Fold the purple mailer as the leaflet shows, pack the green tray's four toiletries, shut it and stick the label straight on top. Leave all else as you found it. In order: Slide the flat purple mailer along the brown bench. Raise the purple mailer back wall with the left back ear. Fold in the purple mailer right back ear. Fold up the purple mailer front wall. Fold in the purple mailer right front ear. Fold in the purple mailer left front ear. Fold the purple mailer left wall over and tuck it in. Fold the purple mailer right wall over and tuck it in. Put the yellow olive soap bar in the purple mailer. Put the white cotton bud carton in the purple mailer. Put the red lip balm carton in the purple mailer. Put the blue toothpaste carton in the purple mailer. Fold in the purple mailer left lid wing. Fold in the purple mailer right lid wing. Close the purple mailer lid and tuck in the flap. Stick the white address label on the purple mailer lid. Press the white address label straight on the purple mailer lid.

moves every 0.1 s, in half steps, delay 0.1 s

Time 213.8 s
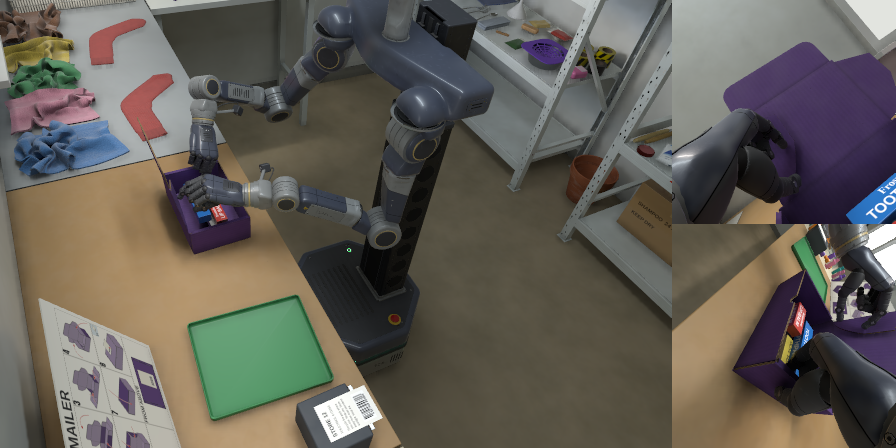C546 R425759540471594484540497408000t512538623i516555624m506546561r490543556l478541551e472750617 L428738489422561491561579507024t515480624i515426625m506457574r490460566l478461560e552763502

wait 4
Li499496501
hold
hold
R499514503t506526489i505476489 L519502507503502498500t500497500i500501500
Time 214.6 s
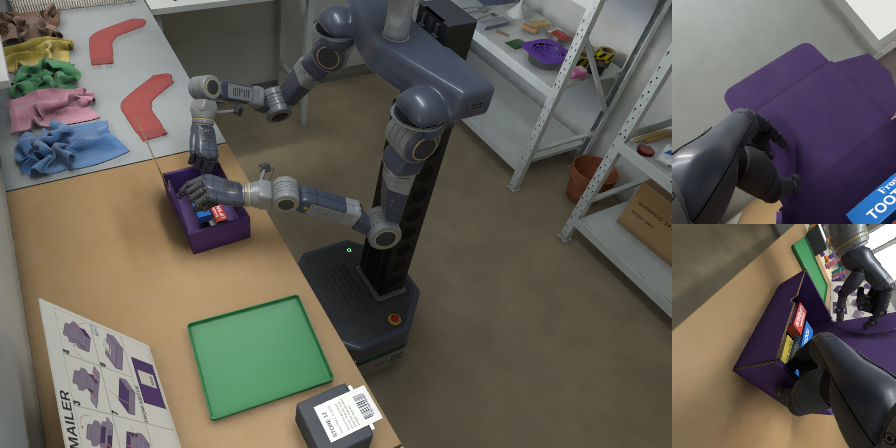C546 R425759540471594484540497408000t512538623i516555624m506546561r490543556l478541551e471750617 L428738489422561491561579507025t515480624i515424626m506457574r490460566l478461560e552763502

R499496503t503511496i502490496m500500501 L544500512507504496500t500495500i500507500
R500492500t500499500i500500499 L568498516511504491500t500495500
R503490501t499498500i500501500m500501499 L584496515511504488500t500499500i500503500
R509470503t499498500i499502500 L588496510509502485500t500492498i501509498m500500499r500500499l500500499
